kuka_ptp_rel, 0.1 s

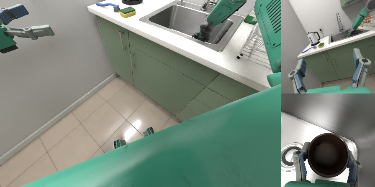R joints 114 23 -20 68 121 7 79, 646 -706 795, 45 -51 -73, -75 -66 0, 92. L joints 142 49 31 125 101 -25 0, 515 144 1076, 53 -84 -7, -84 -52 -13, 116. Torso joints 211. Base. Camera 107 -24 1199, 48 -17 -86, -34 -94 0

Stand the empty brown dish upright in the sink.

R: PTP_REL {A1 -1.32, A2 0.06, A3 0.12, A4 -0.98, A5 0.08, A6 -0.28, A7 0.41}
R: GRIP(83.0)
